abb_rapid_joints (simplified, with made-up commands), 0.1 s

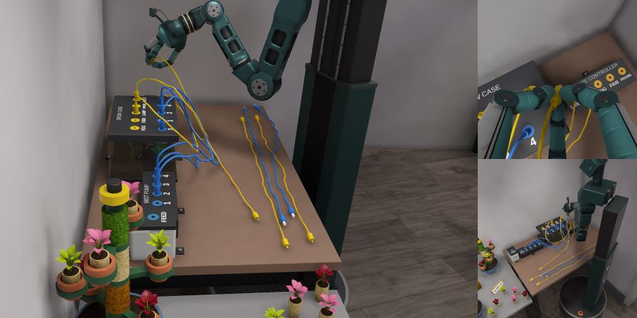R joints 51 6 136 37 -84 122, 404 -282 1044, 42 -44 -80, -91 -28 -32, 8, tips 0 -12 151, 10 6 150, -10 6 150. Torso joints 722. Base. Camera 954 1228 1529, -46 -77 -45, -88 47 8
MoveAbsJ [50.9,6.1,136.1,37.3,-84.2,122.0], v10, fine, tool0;
g_MoveTo 7.6;
Set_thumb [0.0,-12.5,150.8];
Set_index [10.2,5.9,150.1];
Set_middle [-10.5,6.1,150.3];
Set_torso [721.9];
Set_base [0.0,0.0,0.0];

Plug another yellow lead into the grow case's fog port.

MoveAbsJ [44.4,10.0,134.7,38.2,-88.7,131.8], v400, fine, tool0;
g_MoveTo 21.3;
Set_thumb [0.0,12.2,134.1];
Set_index [-20.6,-11.0,123.3];
Set_middle [18.8,-9.3,127.3];
Set_base [0.1,0.0,0.0];
